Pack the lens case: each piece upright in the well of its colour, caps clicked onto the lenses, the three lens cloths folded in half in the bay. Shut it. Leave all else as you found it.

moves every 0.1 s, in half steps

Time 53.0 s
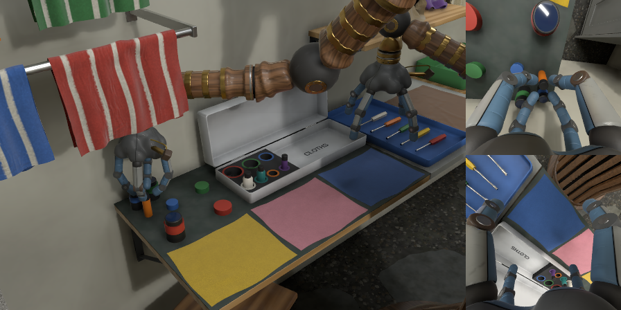C531 R600648533500600500420500440196t500390679i609500679m500609679r391500679e689611491 L436669491494600494502494400036t500528679i529500679m500472679r472500679e543585480

L503520500500496500500
L503520500
L503512500
hold
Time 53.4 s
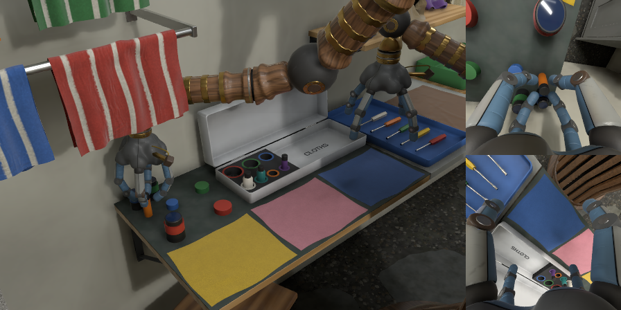C531 R600648533500600500420500440196t500390679i609500679m500609679r391500679e689611491 L436673491494600494504494400036t500528679i529500679m500472679r472500679e542585479

hold
hold
Lt500496500i495500500m500506500r506500500
hold
Lt500495500i495500500m500506500r506500500
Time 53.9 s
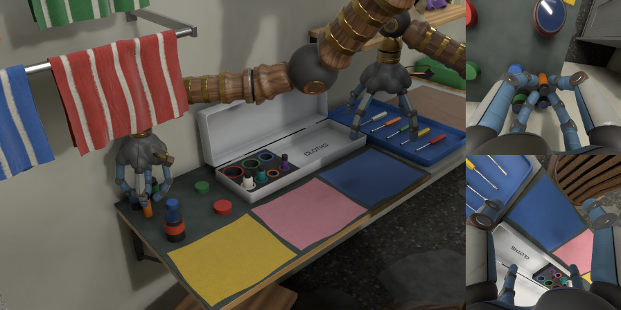C531 R600648533500600500420500440196t500390679i609500679m500609679r391500679e689611491 L436673491494600494503494400032t500526679i527500679m500474679r474500679e542585479

Lt500495500i495500500m500506499r506500499
Lt500496500i495500500m500506499r506500499
Lt500495500i495500500m500506500r506500500
Lt500495500i494500500m500505500r505500500
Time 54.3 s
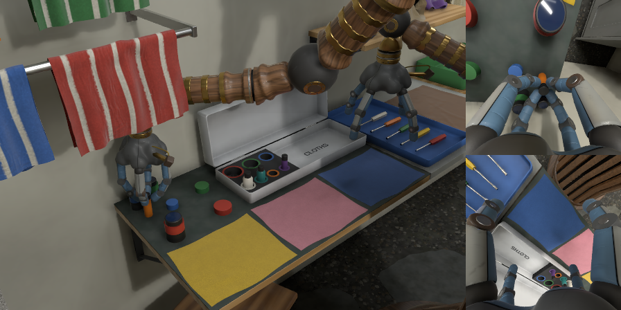C531 R600648533500600500420500440196t500390679i609500679m500609679r391500679e689611491 L436673491494600494503494400019t500521679i521500679m500481679r481500679e542585479

Lt500499500i498500499m500502499r502500499
Lt500496497i492500495m500507495r507500495
Lt500492495i487500492m500513492r513500492
L501496499t500490494i485500491m500515491r515500491
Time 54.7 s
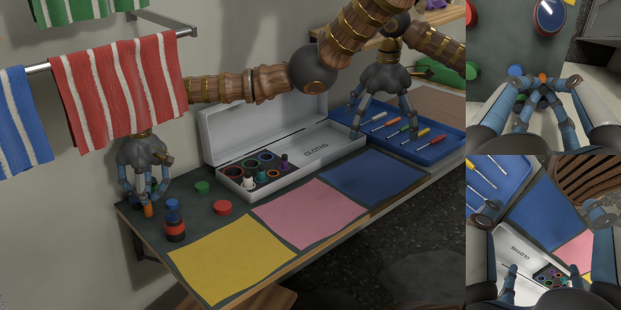C531 R600648533500600500420500440196t500390679i609500679m500609679r391500679e689611491 L436673491494600494503494400017t500520679i519500679m500482679r482500679e542585479

Li486500492m500514492
Lt500494497i491500495m500509495r510499495
hold
L504488499
